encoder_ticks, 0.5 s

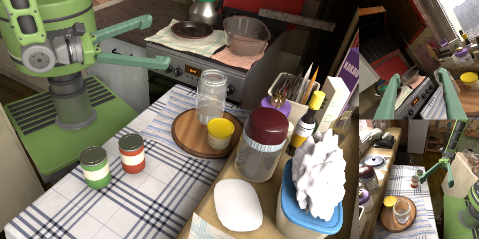R joints 23 60 121 82 86 25, 532 146 1055, 25 97 -7, 87 -26 -43, 140. Torso joints 101. Camera 1147 -307 1397, -57 51 -65, 65 76 3
2309,2727,3425,2978,3025,2329,140,101

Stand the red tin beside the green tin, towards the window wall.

2324,2697,3421,2979,2958,2363,140,101
